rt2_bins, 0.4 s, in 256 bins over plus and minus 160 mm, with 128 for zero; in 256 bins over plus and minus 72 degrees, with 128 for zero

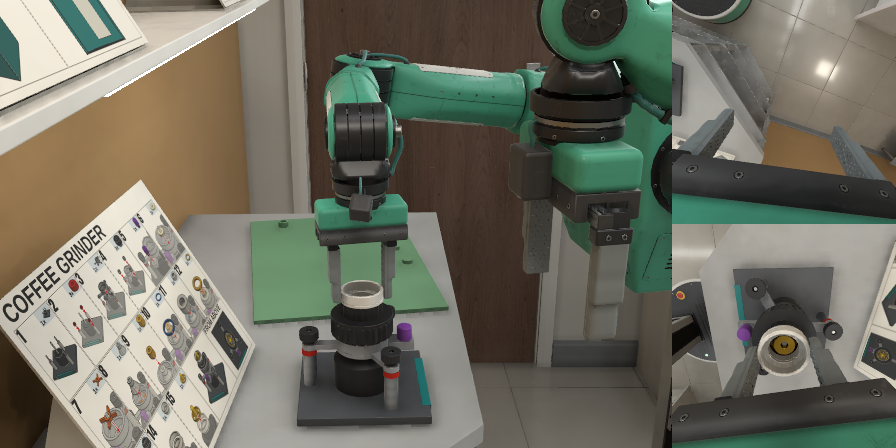R 527 167 1031, 0 0 -100, 100 2 0, 55. L 430 559 1201, 0 0 -100, 0 100 0, 110. Camera 674 1087 1457, -12 -93 -34, -99 13 -3

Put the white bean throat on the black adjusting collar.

0 128 128 128 128 128 128 92 128 128 128 128 128 128 0
